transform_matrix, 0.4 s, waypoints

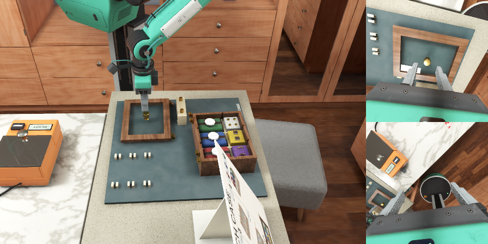R 575 59 347, 0 0 -100, 0 -100 0, 110. L 348 462 92, 1 0 -100, -81 -59 0, 43. Base. Camera 1043 1043 796, -64 -40 -66, -54 84 1
right matrix: 1.000 0.000 -0.002 0.575 0.000 -1.000 -0.001 0.059 -0.002 0.001 -1.000 0.347; gripper: 0.110
left matrix: 0.591 -0.807 0.008 0.348 -0.807 -0.591 -0.002 0.462 0.007 -0.005 -1.000 0.092; gripper: 0.043
base: 0.000 0.000 0.000

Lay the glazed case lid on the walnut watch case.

right matrix: 1.000 0.000 -0.001 0.575 0.000 -1.000 0.000 0.060 -0.001 0.000 -1.000 0.347
left matrix: 0.598 -0.802 -0.002 0.347 -0.802 -0.598 0.005 0.462 -0.006 -0.002 -1.000 0.046
